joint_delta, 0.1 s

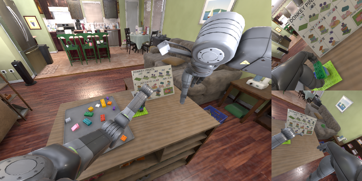R joints 114 18 -83 102 -101 96 -97, 437 6 427, 0 0 -100, 100 0 0, 96, tips 15 -12 123, 21 106 124, 4 106 125, -13 107 122, -28 104 102. L joints 47 7 -17 63 -13 -85 53, 637 257 98, 0 0 -100, -73 -69 0, 58, tips 15 -9 124, 23 -83 125, 6 -83 125, -10 -42 56, -22 -42 51. Torso joints 373. Base. Camera 73 38 661, 73 35 -59, 43 -90 0

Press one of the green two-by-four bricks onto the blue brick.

R500500500499500500499500 L499501501501501501499485t501482498i499509499m500509499r500500500l501500500 B500500500
